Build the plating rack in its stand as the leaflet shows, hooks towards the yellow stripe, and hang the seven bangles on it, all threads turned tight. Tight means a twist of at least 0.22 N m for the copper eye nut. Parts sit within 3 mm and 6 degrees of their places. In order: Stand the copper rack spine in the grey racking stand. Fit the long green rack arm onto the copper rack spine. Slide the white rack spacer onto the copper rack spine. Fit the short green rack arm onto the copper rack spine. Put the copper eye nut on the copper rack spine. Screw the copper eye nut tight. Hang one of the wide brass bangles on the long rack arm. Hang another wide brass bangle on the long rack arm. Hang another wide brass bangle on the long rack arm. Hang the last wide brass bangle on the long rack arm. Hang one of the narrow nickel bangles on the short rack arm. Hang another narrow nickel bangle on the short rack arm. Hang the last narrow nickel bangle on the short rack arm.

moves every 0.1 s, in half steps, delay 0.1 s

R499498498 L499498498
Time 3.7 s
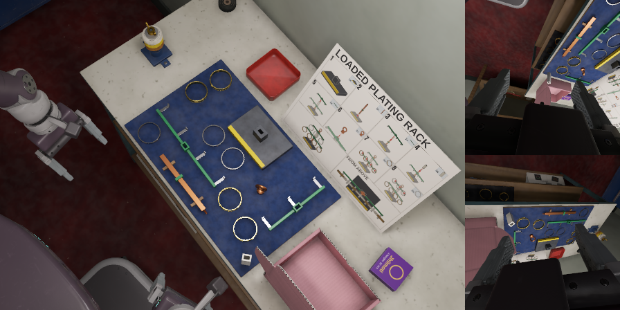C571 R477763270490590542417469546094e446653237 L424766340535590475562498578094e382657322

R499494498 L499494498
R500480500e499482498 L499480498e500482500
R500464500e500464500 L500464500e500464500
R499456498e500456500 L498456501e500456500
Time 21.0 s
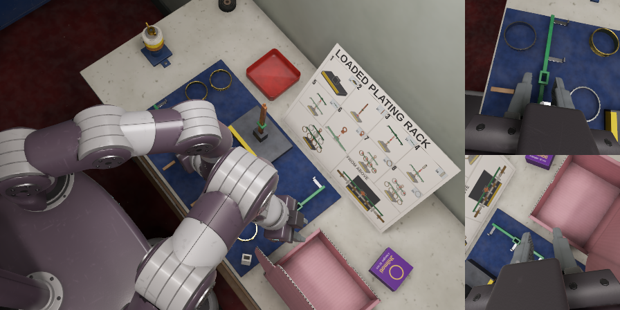C571 R542801308551585492485500401031e505683302 L468831375458572556580500560032e484721340

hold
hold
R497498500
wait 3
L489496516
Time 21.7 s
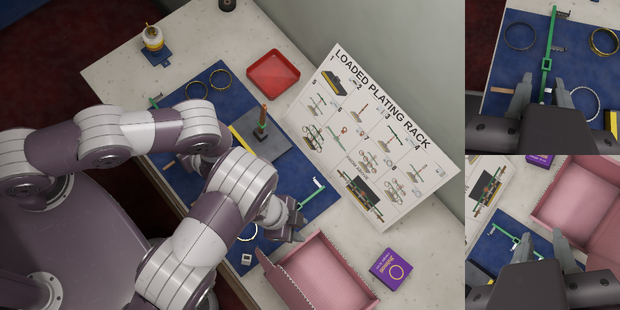C571 R542801308551585492485500401031e505683302 L468831375458572555580500560032e484721340

L478494531
L469490545
L465490551
L476494535
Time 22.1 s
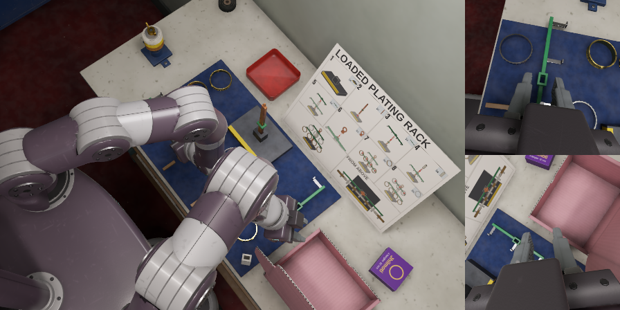C571 R542801308551585492485500401031e505683302 L463830382458572555580500560032e482720346

L488498514
L496500501
hold
hold
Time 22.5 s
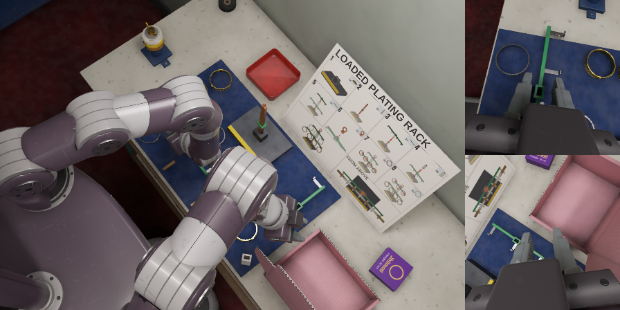C571 R542801308551585492485500401031e505683302 L461830386458572555580500560032e480719351

hold
L498518501500500500494
L500536500501502502500
L499534498
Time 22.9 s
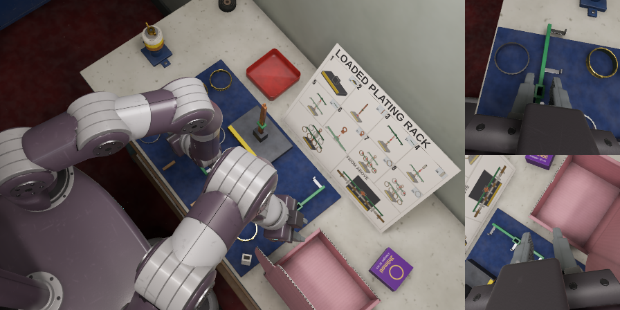C571 R542801308551585492485500401031e505683302 L461833386458572555580500560026e480721351

L500524497
L500518497500500500500
L499516498
hold
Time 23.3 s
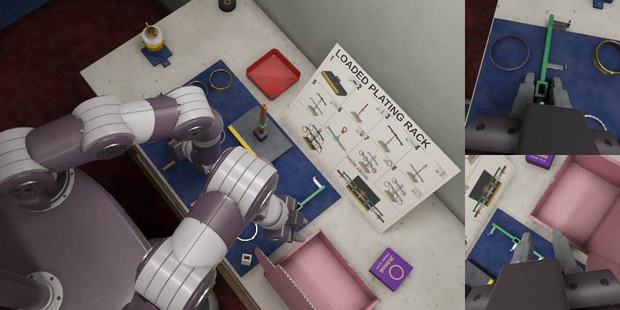C571 R542801308551585492485500401031e505683302 L461839385457571556580501560026e480728350

hold
hold
L499500498500500500474
hold
hold
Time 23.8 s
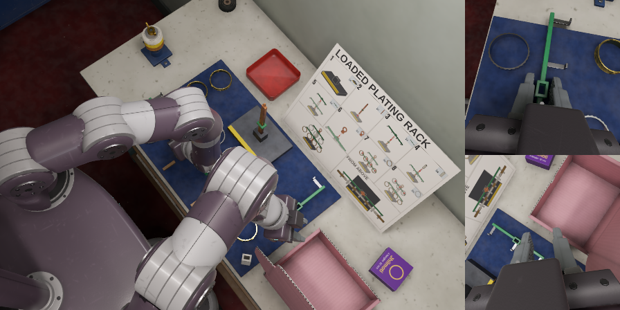C571 R542801308551585492485500401031e505683302 L461839386457571556580501560017e480729350

hold
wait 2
L499470498500502500500
L500444497499508498500
L504438495500520500500
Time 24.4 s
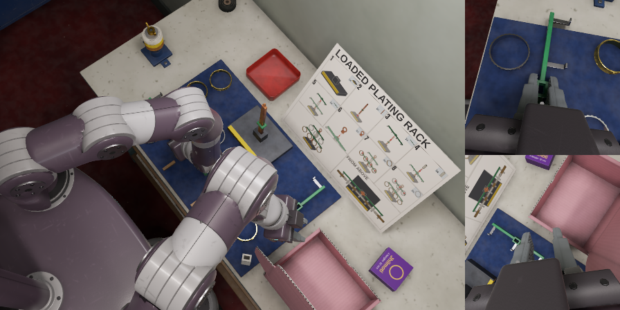C571 R542801308551585492485500401031e505683302 L461837385458571556580501559017e480727350

L506444491501530502500
L508452491501536502500
L508460491500536500500
L508464491500536500500
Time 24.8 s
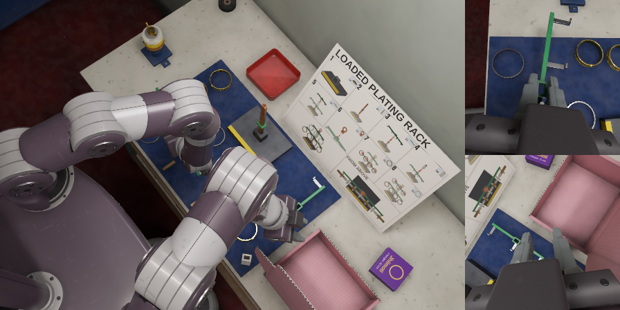C571 R542801308551585492485500401031e505683302 L463826384470571563591501542017e480715347

L510466490502536499500
Re499500498 L509466488503538500500e500474490
L509464488501538502500
L509464488500536500500
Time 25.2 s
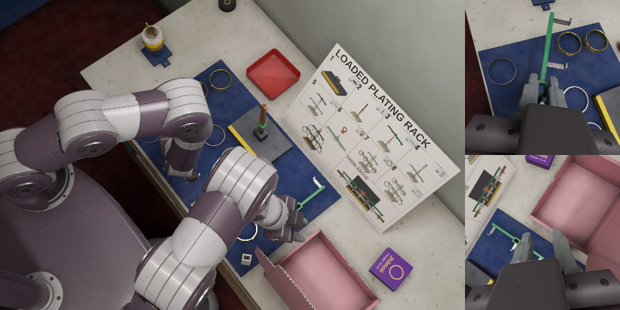C571 R542801308551585492485500401031e505683302 L466818382490571569599500514017e479708344

L509466488502536499500
L509466488502538499500
L509466488500538500500
L509466488500536500500
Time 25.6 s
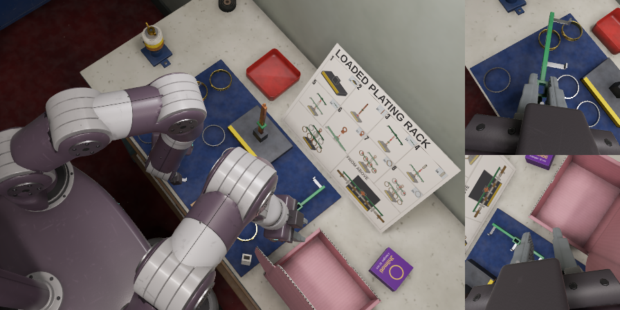C571 R542801308551585492485500401031e505683302 L468811380510571569599500486017e477702344

L509466488502536499500
L508464487502538499500
L509464486501538502500
L509466486500536500500
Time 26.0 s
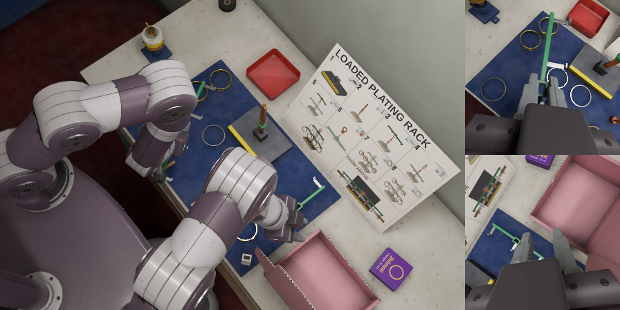C571 R542801308551585492485500401031e505683302 L471804377529571564591500459017e473697347

L508466487502536499500
L508466487502538499500
L511466487500538500500
L512468489500538500500
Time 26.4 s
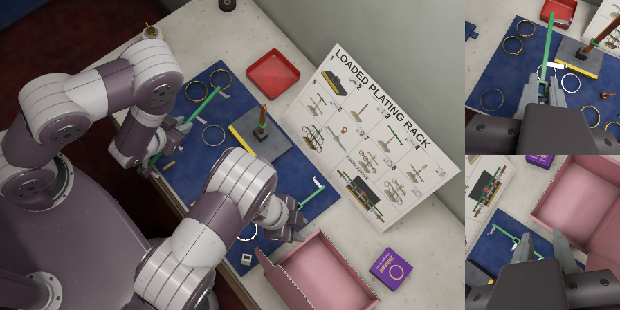C571 R542801308551585492485500401031e505683302 L473797374545571554576500435017e467690353

L514470489502538499500
L516472491502538499500
L516474491500538500500
L520478493500538500500
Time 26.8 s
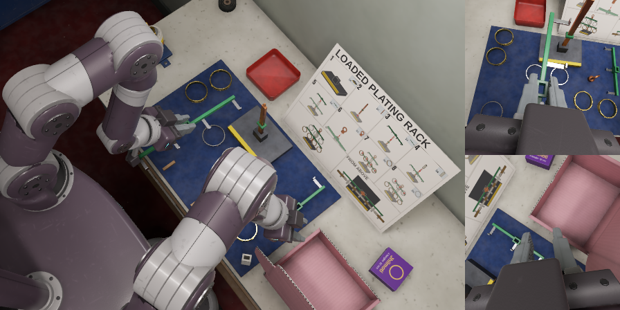C571 R542801308551585492485500401031e505683302 L476791371558571539555500417017e458684361

L522480496500538500500
L525482497500538500500
L526484498501538502500
L530488500501538502500
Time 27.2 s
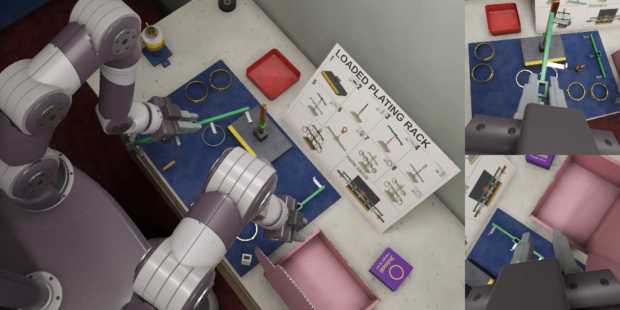C571 R542801308551585492485500401031e505683302 L481787370567571521530500405017e450677367

L531490502500538500500
L532490503502538499500
L532492503500538500500
L532492503500538500500
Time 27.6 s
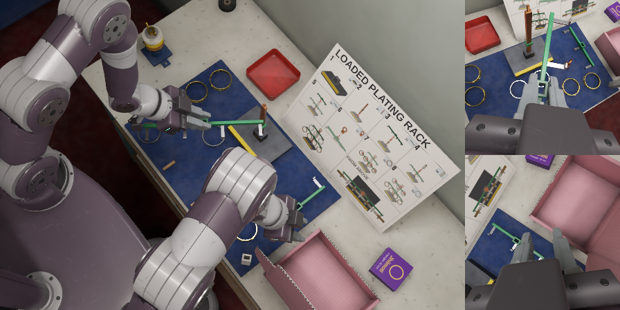C571 R542801308551585492485500401031e505683302 L488784369570571501502500400017e447674369

L531492505501536502500
L531492505503536500500
L532490503502536499500
L531490502500536500500
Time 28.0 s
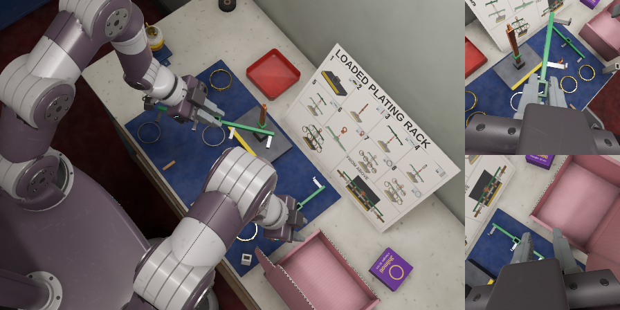C571 R542801308551585492485500401031e505683302 L495783370567572482474500404017e448674371

L530492503500538500500
L530492503502538499500
L531490502502538499500
L530490500500536500500
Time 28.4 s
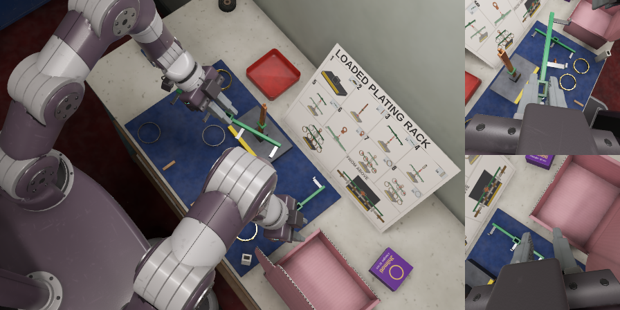C571 R542801308551585492485500401031e505683302 L502782371560572463448500415017e451676373

L530492503500536500500
L536492511502532499500
L543492518502526499500
L538494522500516500500
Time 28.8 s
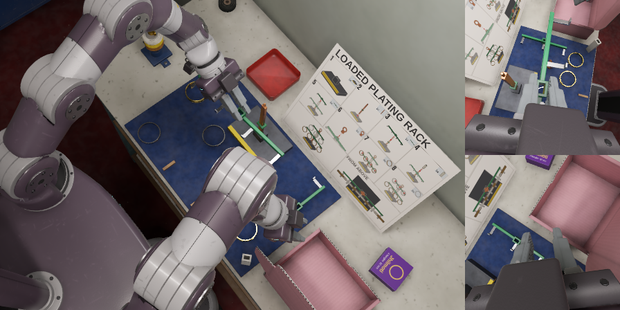C571 R542801308551585492485500401031e505683302 L509780372547572449427500432017e455681374

L527498520
L514498509
hold
hold
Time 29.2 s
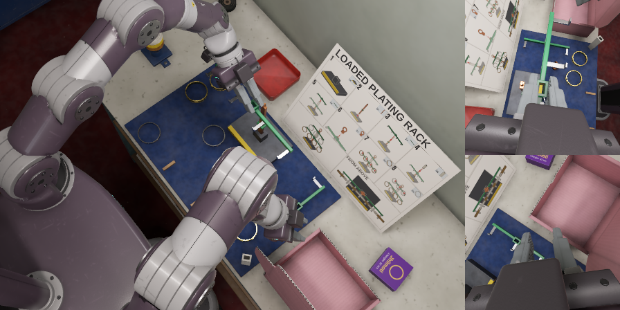C571 R542801308551585492485500401031e505683302 L516780376543572445422499437017e458686375

hold
hold
hold
hold
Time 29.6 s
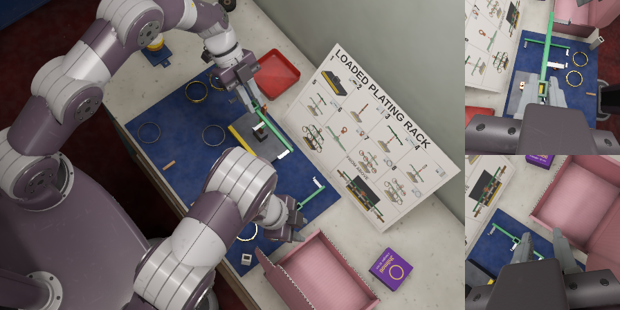C571 R542801308551585492485500401031e505683302 L516780376544572446422500437017e458686375

hold
hold
L524500512
L547502523502502499500
L537504517
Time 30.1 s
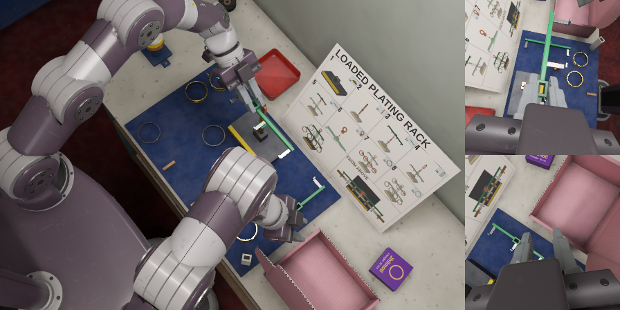C571 R542801308551585492485500401031e505683302 L518780377544572445422500437017e459688375

L516508508
L503514500
L499520498
L498520497
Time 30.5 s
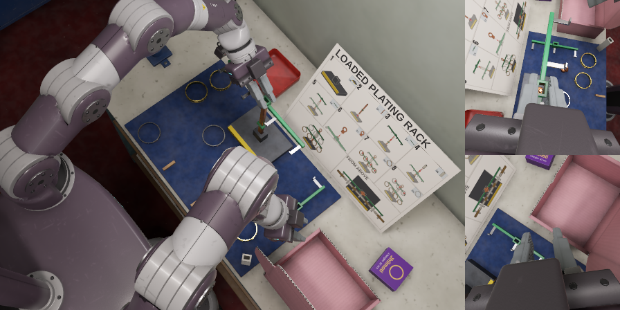C571 R542801308551585492485500401031e505683302 L523783380543572446421500438017e462693376

L499514498
L500512500
L499510498
L498506497
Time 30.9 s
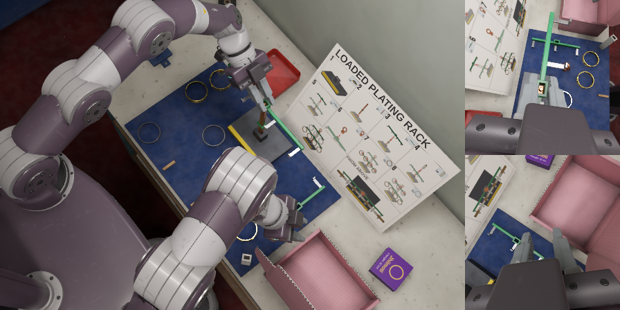C571 R542801308551585492485500401031e505683302 L523787380543572446422501438017e462697377

hold
hold
hold
hold
L499520498
